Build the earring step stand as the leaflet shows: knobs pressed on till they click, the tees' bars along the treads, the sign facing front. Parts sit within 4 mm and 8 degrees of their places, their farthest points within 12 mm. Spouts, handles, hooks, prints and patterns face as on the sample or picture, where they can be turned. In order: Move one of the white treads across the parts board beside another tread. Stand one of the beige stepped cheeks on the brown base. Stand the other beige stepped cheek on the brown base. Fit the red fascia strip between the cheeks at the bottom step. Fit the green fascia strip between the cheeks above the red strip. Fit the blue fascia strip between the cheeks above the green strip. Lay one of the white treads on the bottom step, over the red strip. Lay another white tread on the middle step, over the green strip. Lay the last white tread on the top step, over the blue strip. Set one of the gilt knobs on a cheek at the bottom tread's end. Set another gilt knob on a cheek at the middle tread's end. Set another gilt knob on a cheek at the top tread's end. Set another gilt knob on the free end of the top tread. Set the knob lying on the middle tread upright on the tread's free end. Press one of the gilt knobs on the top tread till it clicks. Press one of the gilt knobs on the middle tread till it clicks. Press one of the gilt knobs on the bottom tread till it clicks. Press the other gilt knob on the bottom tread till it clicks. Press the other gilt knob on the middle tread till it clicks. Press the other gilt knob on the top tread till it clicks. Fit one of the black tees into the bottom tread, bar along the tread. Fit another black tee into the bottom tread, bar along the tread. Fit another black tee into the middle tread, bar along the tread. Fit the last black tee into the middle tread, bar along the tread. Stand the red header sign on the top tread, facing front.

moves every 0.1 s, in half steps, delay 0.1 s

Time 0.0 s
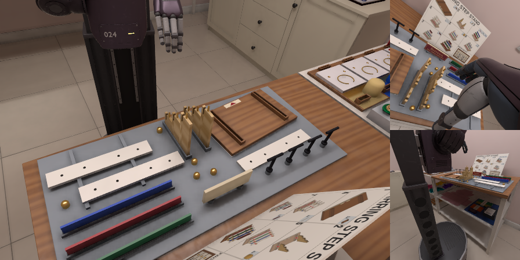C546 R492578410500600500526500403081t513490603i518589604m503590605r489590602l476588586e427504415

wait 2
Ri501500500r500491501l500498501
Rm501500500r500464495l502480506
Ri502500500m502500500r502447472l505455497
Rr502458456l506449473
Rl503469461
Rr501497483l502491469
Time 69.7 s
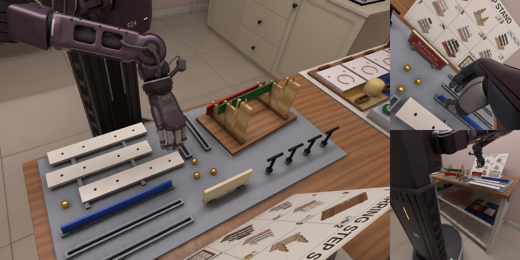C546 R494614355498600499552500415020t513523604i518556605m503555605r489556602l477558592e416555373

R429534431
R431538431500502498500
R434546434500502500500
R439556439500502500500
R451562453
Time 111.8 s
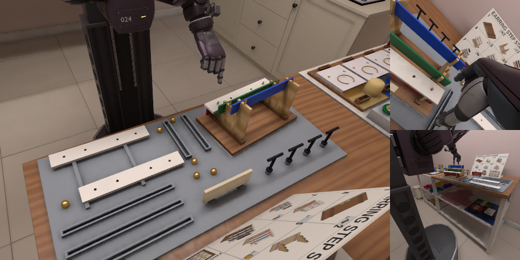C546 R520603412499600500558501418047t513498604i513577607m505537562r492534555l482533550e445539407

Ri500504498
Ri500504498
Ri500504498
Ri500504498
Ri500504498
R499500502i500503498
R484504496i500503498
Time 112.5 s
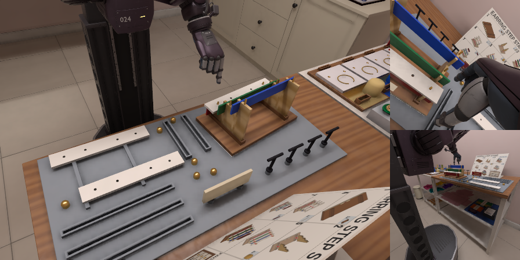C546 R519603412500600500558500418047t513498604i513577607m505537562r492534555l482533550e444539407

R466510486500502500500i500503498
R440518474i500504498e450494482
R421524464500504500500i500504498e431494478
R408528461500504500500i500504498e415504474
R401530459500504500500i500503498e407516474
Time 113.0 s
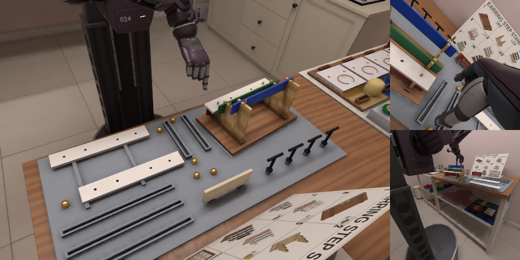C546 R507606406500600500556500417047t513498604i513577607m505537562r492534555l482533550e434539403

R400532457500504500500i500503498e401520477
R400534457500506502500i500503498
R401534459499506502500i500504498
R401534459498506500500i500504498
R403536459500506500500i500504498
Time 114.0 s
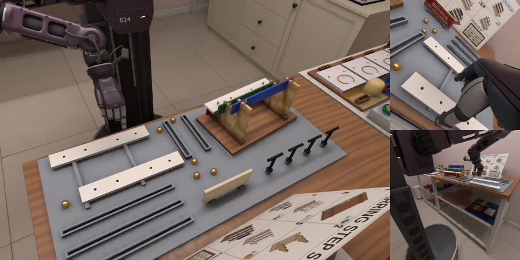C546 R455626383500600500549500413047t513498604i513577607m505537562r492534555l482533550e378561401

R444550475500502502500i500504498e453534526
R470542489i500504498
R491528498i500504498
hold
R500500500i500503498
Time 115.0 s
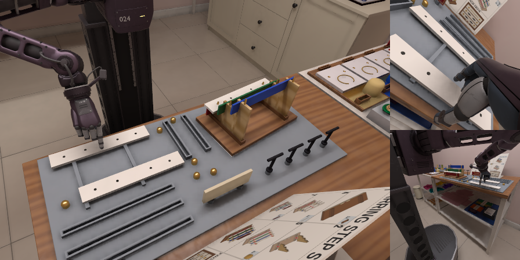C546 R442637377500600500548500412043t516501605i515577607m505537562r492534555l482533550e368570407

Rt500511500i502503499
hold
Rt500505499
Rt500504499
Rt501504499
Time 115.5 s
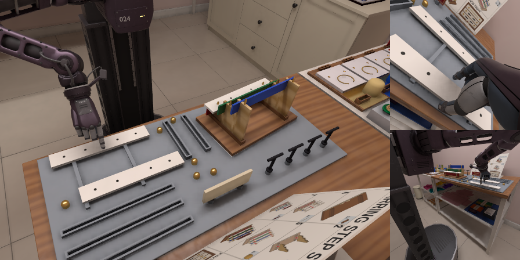C546 R442637377500600500548500412027t517518605i517578607m505537562r492534555l482533550e368569407

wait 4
R502500501
R504500501
hold
hold
hold
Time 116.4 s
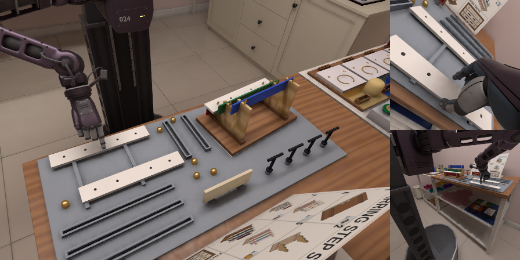C546 R442638377500600500548500412024t518521604i517578607m505537562r492534555l482533550e368569406

R501508498500502498500
R502514493
R503514495
R502512500
R502514501
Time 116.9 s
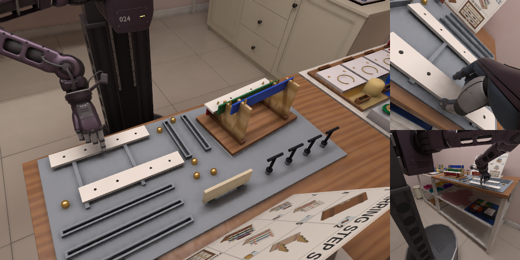C546 R443640376501600500547500412024t518521604i517578607m505537562r492534555l482533550e369570406

R500516502
R500510500
R500504502
hold
hold
hold
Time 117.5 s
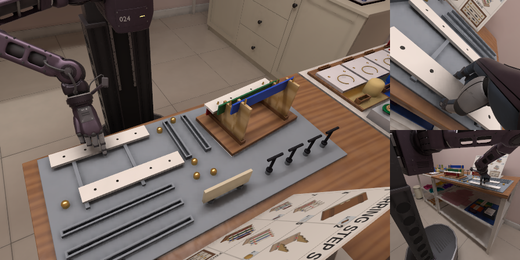C546 R443643376501600500547500412024t518521604i517579607m505537562r492534555l482533550e370572405

Rt499507500
hold
Rt499507500
Rt499509499i501503499
Rt499511498i501503499
Rt501512497
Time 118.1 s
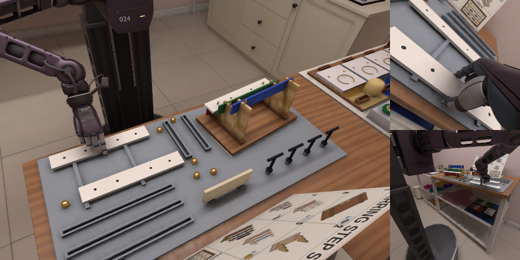C546 R443643376501600500547500412020t516526605i518582606m505537562r492534555l482533550e370572405

Rt502512497
Rt502512497
Rt502512497
hold
hold
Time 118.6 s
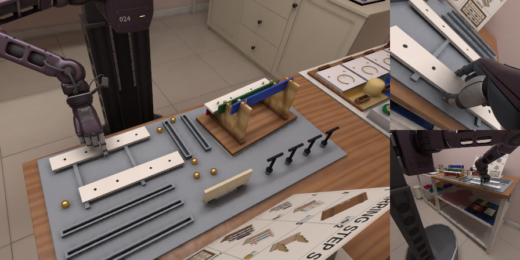C546 R443643376501600500547500412017t517531605i519586605m505537562r492534555l482533550e370572405

R502484501
R502468500
R500462502
R500468502t499495501i500498501
R502480501t499492502
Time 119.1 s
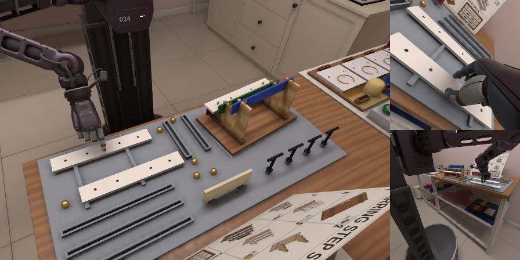C546 R443637376501600500547500412006t519540602i518581607m505537562r492534555l482533550e368570406

hold
hold
hold
R502502500t495467500i494498498
R503504497t495466500i494500498
R505504497i496501499
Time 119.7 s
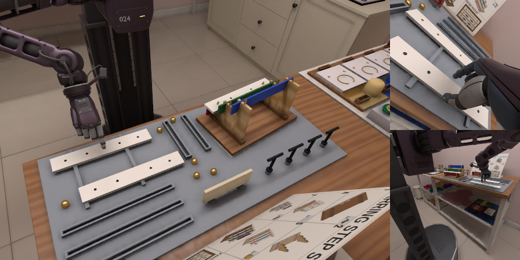C546 R443635376501600500547500412020t516525605i517580607m505537562r492534555l482533550e368569407

R507504496
R505504497
R503504497
R503504497t500499500
R504504499500500502500
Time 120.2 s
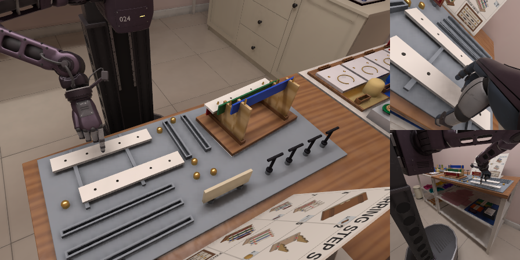C546 R444637375501600500547500412048t512498604i513581606m505537562r492534555l482533550e369570406

R502504500
R502504500
hold
hold
hold
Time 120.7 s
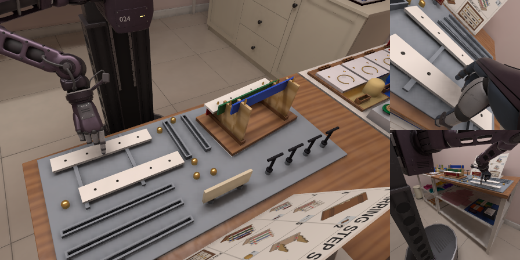C546 R444638374500600500547500412049t512498604i513581606m505537562r492534555l482533550e370570405

Rt505508501i503501500
Rt504513502
Rt503513502i503501500
Rt501512501i502500500
Rt501508500i502500500
hold
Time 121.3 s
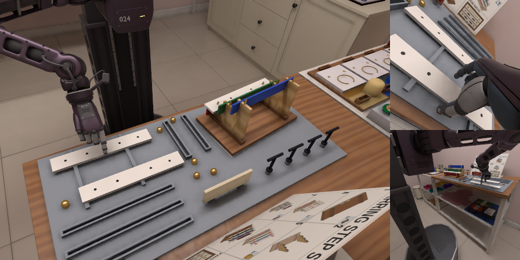C546 R444638374500600500547500412033t517513606i517582606m505537562r492534555l482533550e370570405

R500500502
Rt500502500
Rt500502499
Rt500502499
Rt500502499
Rt500503499
hold
R504504499
R503510495
R503512497
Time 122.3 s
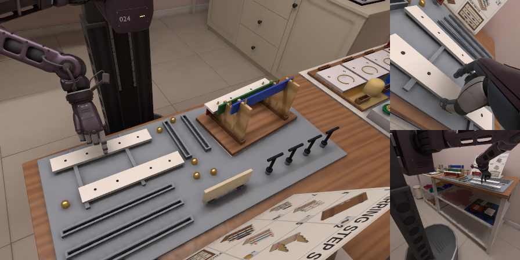C546 R444638374500600500547500412025t517521605i518582606m505537562r492534555l482533550e371570405

R502512500498500499500
R502514501
R500516502500500500500
R500510502
hold
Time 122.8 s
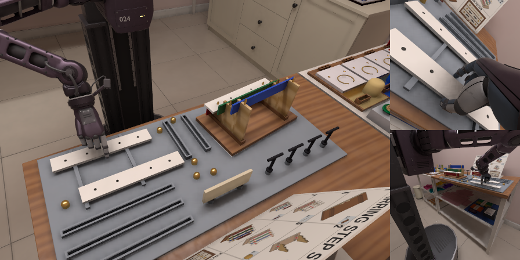C546 R445642373500600500547500412025t517521604i518582606m505537562r492534555l482533550e372572404

hold
hold
Rt500506500i500499500
Rt500507500
Rt500507500
Rt500508499i500499500
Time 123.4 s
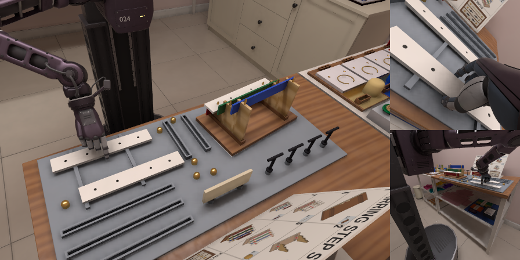C546 R445643373500600500547500412020t517526605i518581606m505537562r492534555l482533550e372572404

Rt499510498
Rt500512497
Rt501512496
Rt502512496
Ri500495501
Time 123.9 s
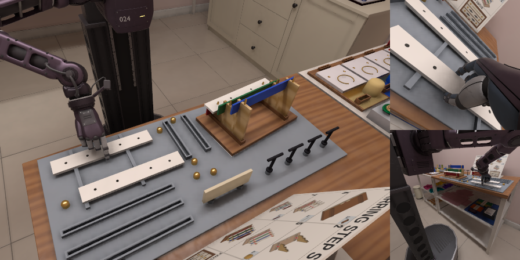C546 R445643373500600500547500412016t517533604i518586604m505537562r492534555l482533550e372572404

hold
hold
R502484501
R502468501e493482506
R500462502e491480506
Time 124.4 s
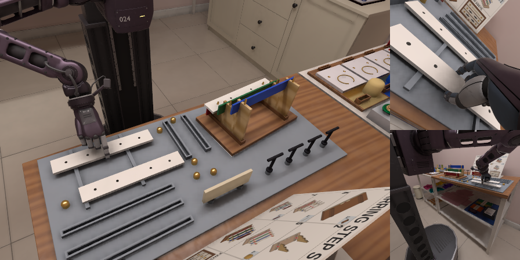C546 R445641373500600500547500412015t518535603i518587604m505537562r492534555l482533550e372571404

R500466502e489486507
R500478502e497490503
Re500494500
hold
hold
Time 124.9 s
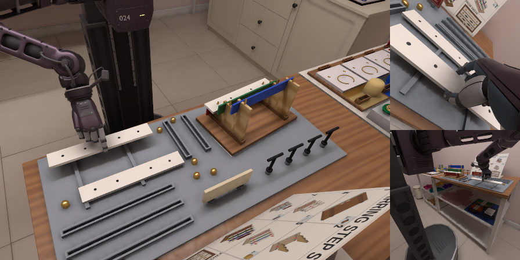C546 R445635373500600500547500412015t518535603i518587604m505537562r492534555l482533550e370568405

B500501500
B503508500
R502498501 B509522500
B515536500
B519546500
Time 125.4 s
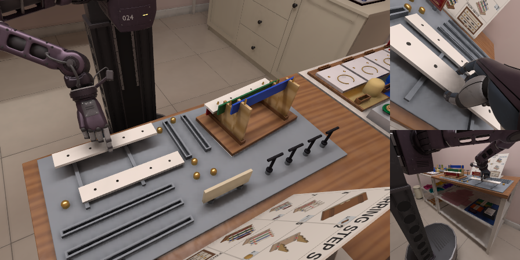C546 R450635374501600500547500412015t518535603i518587604m505537562r492534555l482533550e375568406

B520550500
B519547500
B515537500
B510524500
hold
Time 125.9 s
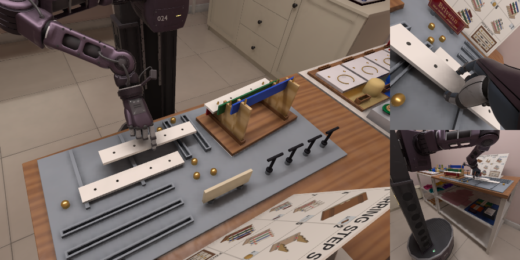C546 R477635378500600500547500412015t518535603i518587604m505537562r492534555l482533550e401568409

hold
R494496501 B500500500
R500480502
R512458505
R519432510500498500500
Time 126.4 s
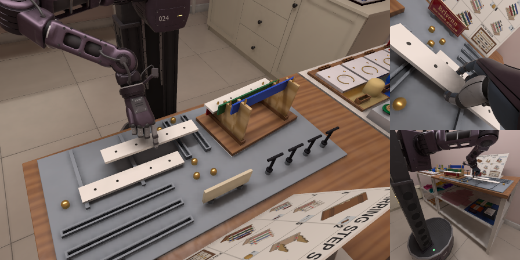C546 R478633378500600500547500412015t518535603i518587604m505537562r492534555l482533550e403567410

R524416514500496500500
R543410524500496500500
R562418532500496500500e545452480
R578432538500496500500e562450474
R587446544500494500500e578452472
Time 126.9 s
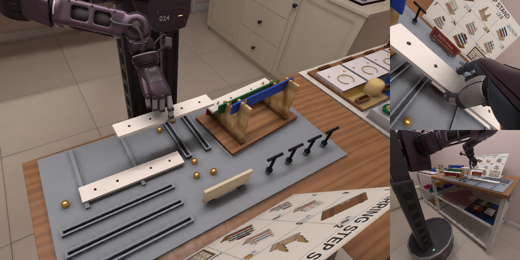C546 R488612383500600500550500413015t518535603i518587604m505537562r492534555l482533550e407559408

R590462547
R595472550500496500500e598452479
R598480552500496500500e604448488
R598484552500496500500e608454495
R598488552500496500500e609456506
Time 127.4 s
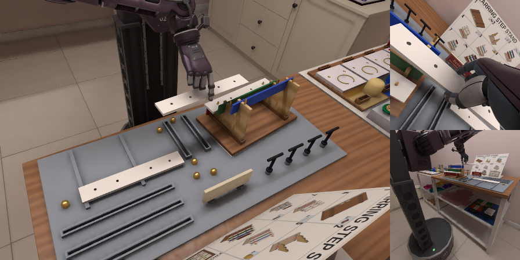C546 R513604396500600500553500416015t518535603i518587604m505537562r492534555l482533550e432546402

R598492552500496500500e609462514
R596494552500496498500e603478517
R596494552500494498500e600488520
R593496549e599478533
R584500545e590482537
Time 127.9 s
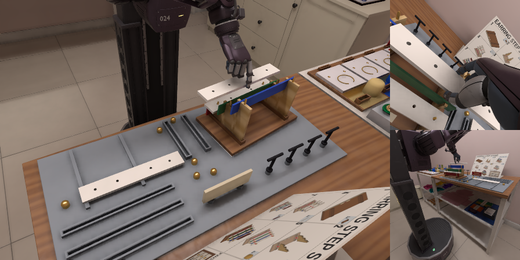C546 R539602409500600500557500418015t518535603i518587604m505537562r492534555l482533550e461538406

R560508534500498500500e564498525
R536514522e538510511
R515510509e517508504
R503504503500500498500
hold
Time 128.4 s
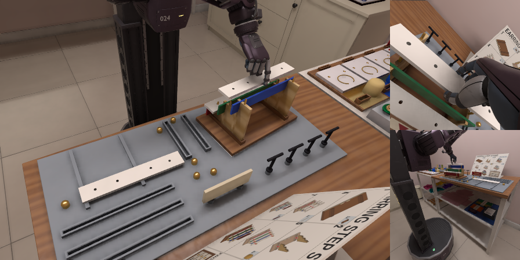C546 R550604415500600500558501418015t518535603i518587604m505537562r492534555l482533550e476537411

hold
R500498502
hold
R501502504
R502512508
R502520508500500502500
R501526506
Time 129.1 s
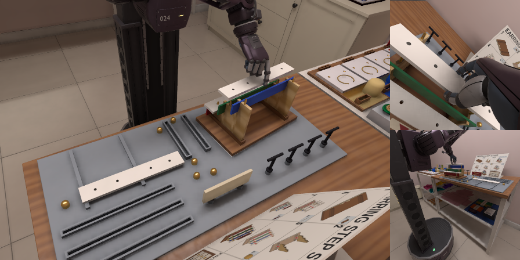C546 R550605415500600500558500418015t518535603i518587604m505537562r492534555l482533550e477538411

R500526502
R502524500
R502524500
R500524502
R500524502
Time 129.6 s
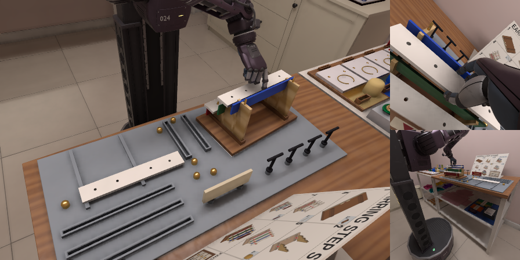C546 R551612415499600501558501418015t518535603i518587604m505537562r492534555l482533550e479542410

R500524502
R500516502
R500506502e503496503
Re503494503
hold
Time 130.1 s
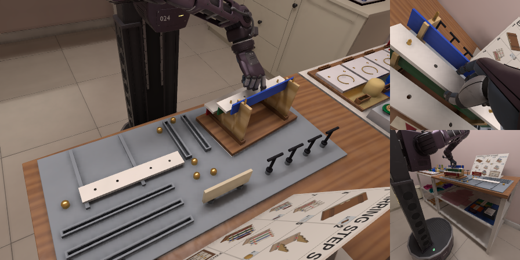C546 R551617415499600501558501418015t518535603i518587604m505537562r492534555l482533550e480544410

hold
Rt500499500i500496501
R500494502t499500500i500500501
R499476502t500498500i500502500
R493458498t500497500i500504499
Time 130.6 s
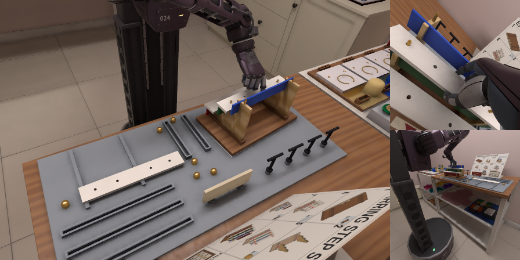C546 R551616415499600501558501418017t517533604i518588604m505537562r492534555l482533550e480544410

R475440484t499483501i499506498
R455434468500502500500t498463501i497505498
R433444449500504500500t497466500i496503498e416466486
R418466438500504500500t497477499i496500500e405480483
R412486436500504500500i498498501e400496480
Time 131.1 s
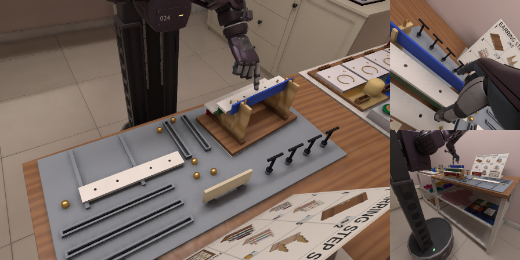C546 R540602407500600501556501417053t515499605i515592603m505537562r492534555l482533550e467536408

R412498436500504500500i499498501e401508482
R412508436498504500500t499499500e401516486
R413512435498504500500i499498501e405522491
R413516435i499496501e406528497
R416520437500504502500e412530502
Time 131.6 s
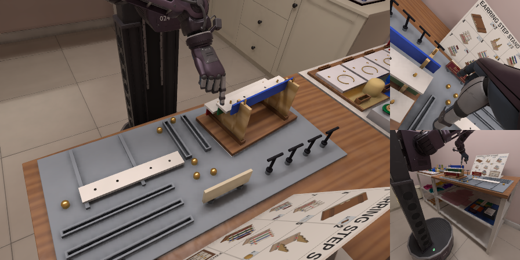C546 R516603389500600500554500416057t513493604i513589604m505537562r492534555l482533550e441539404

R416524439e412544502
R414526437500504500500e413554506
R414530437e420548512
R416534439500504500500e429552514
R419538440e438552516
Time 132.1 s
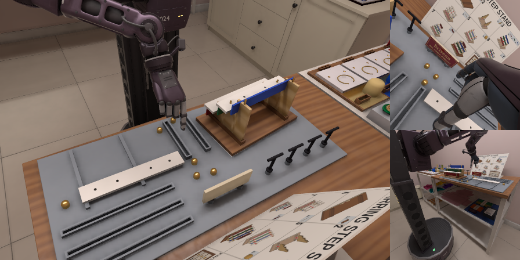C546 R493611372500600501551500414056t513493604i512586605m505537562r492534555l482533550e418550405

R421546440498504500500
R424554443498504500500
R431562449
R445572460500502500500
R460578471500504500500
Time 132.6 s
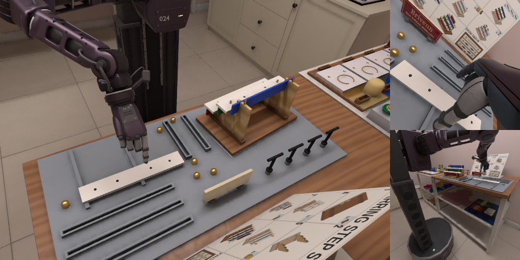C546 R473625357500600501549500413056t513493604i512586605m505537562r492534555l482533550e405561409

R478566485
R493546496
R500524500
hold
hold
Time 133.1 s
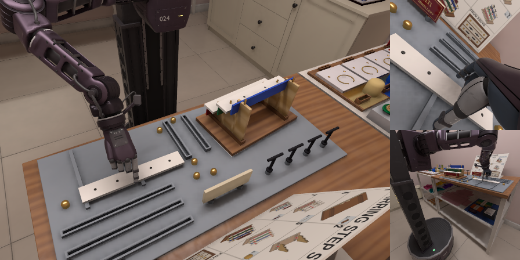C546 R469638353500600501548501412056t513493604i512586605m505537562r492534555l482533550e406567408

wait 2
Rt505501500i504500500
Rt504505501
Rt502515502i503499500
Rt500517502i502498501
Rt500515501i502497501
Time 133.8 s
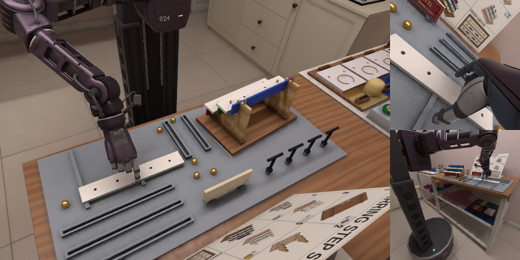C546 R469638353500600501548500412046t516502606i516585605m505537562r492534555l482533550e406567408

Rt501510500
Rt501507499i501500500
Ri500500499
Rt500503500
Rt500503499i499499500
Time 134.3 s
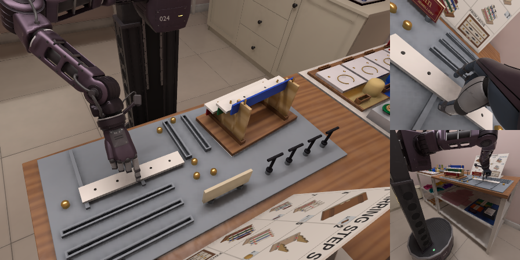C546 R469638353500600501548500412030t517517606i518582605m505537562r492534555l482533550e406567408

Rt501503499
Rt500503499
R500500502
R501506498498500500500
R503512495t500501500
R503512497
R502510500
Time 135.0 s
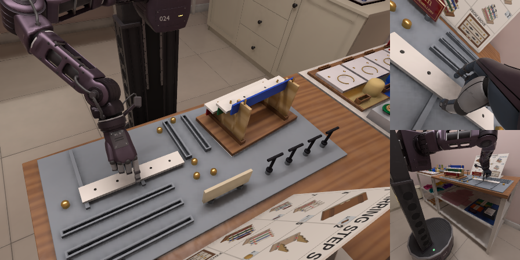C546 R469639353500600500548500412026t517521605i517582605m505537562r492534555l482533550e407568408

R500512502
R500516502
R500512502
hold
hold
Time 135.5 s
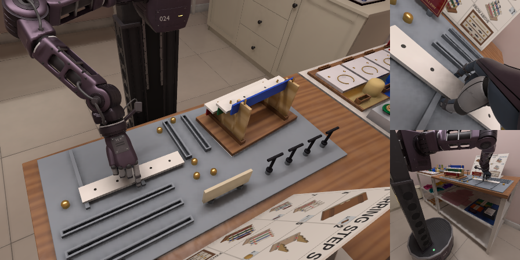C546 R469643352500600500548500412026t517521605i517582605m505537562r492534555l482533550e408569407

hold
Rt500504500i501498500
Rt500508500
Rt500508500
Rt500509499i500498500
Rt500512497i500496500
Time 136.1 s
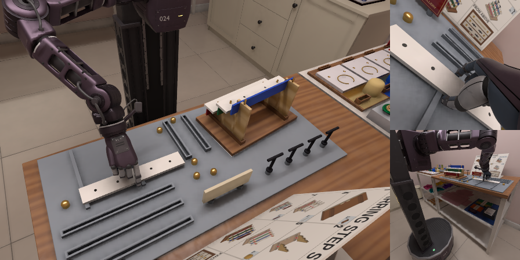C546 R469643352500600500548500412019t517527605i518581605m505537562r492534555l482533550e408569407

Rt499512497i499495501
Rt500512497i499494501
Rt502512497
Rt502510497
Rt502508498
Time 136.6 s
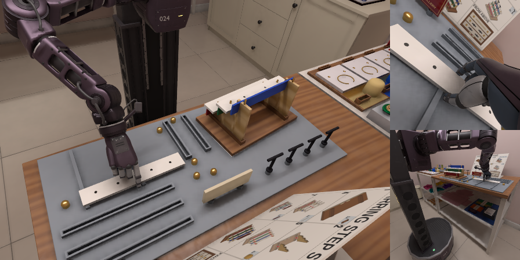C546 R469643352500600500548500412016t517532605i517584605m505537562r492534555l482533550e408569407

hold
hold
R500482502
R500468502
R502462501
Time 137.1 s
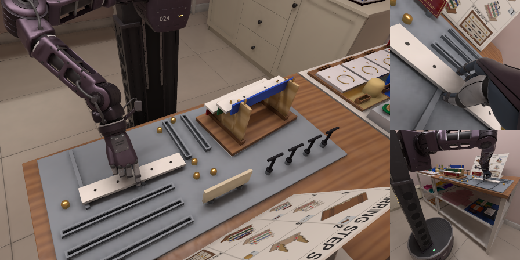C546 R469641352500600500548500412016t518532605i517584605m505537562r492534555l482533550e407569407

R500466502
R500478502
R500492502
hold
hold
